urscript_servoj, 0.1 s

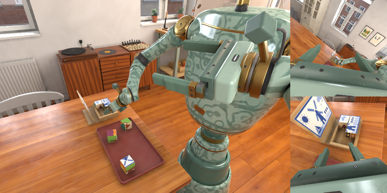R joints 37 47 -67 105 53 -126 -19, 433 -366 87, 33 -63 -70, -88 -47 1, 64. L joints 45 59 -17 127 -83 49 -15, 428 145 533, 38 -92 -7, -87 -38 30, 110. Torso joints 395. Base. Camera 638 394 649, -42 -74 -53, -87 49 0
servoj([0.6545, 0.8129, -1.1730, 1.8383, 0.9190, -2.2001, -0.3323]) # right
rq_move(107) # right
servoj([0.7775, 1.0239, -0.2984, 2.2218, -1.4472, 0.8532, -0.2565]) # left
rq_move(0) # left
set_torso([0.395])
set_base([0.000, 0.000, 0.0000])

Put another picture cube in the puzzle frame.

servoj([0.7106, 0.8050, -1.3312, 1.9261, 0.7051, -1.9916, -0.5329]) # right
servoj([0.7732, 1.0241, -0.2980, 2.2219, -1.4467, 0.8519, -0.2593]) # left
set_torso([0.396])
set_base([0.000, 0.000, -0.0002])
